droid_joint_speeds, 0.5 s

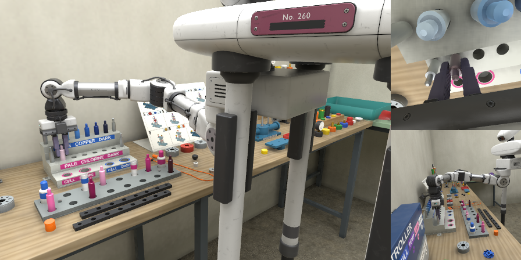R joints 16 101 -90 75 -79 93 -114, 802 226 939, -1 0 -100, -11 -99 0, 17. Torso joints 588. Base. Camera -190 576 1292, 67 -69 -28, -72 -69 0

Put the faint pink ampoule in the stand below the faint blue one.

[0.00, 0.00, -0.01, 0.00, 0.00, 0.00, 0.02, 0.71, 0.000, 0.000, 0.000, 0.000]
